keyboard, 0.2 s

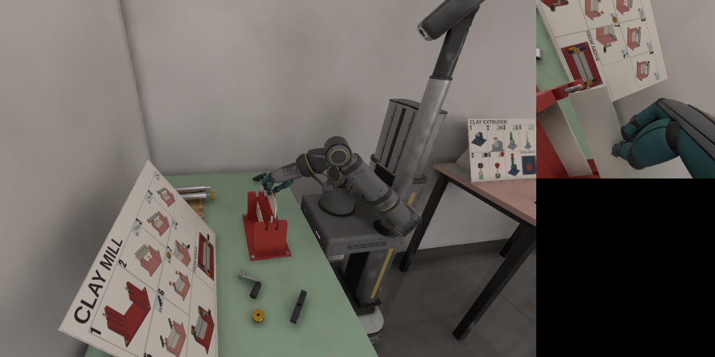R 29 377 608, -33 87 36, -93 -23 -28, 0, tips 12 35 103, 17 44 105, 3 44 105. Base. Camera 536, 2 48 88, 100 -5 0

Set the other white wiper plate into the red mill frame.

> f3 s1
